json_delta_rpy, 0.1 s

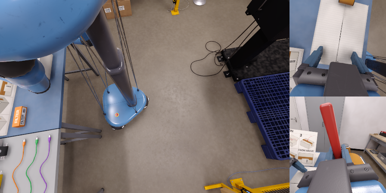R 532 -313 1161, 100 -6 -1, -5 -95 32, 26. L 532 -154 982, -3 -52 -86, -100 5 0, 94. Base. Camera -240 488 1692, -3 -33 -94, -98 20 -4

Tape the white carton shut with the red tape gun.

{"right": {"rotation": {"roll": -0.3, "pitch": 0.1, "yaw": 0.0}, "grip": 0.00}, "left": {"position": {"x": 0.7, "y": 0.0, "z": 1.4}, "rotation": {"roll": 0.0, "pitch": 0.0, "yaw": 0.2}}}
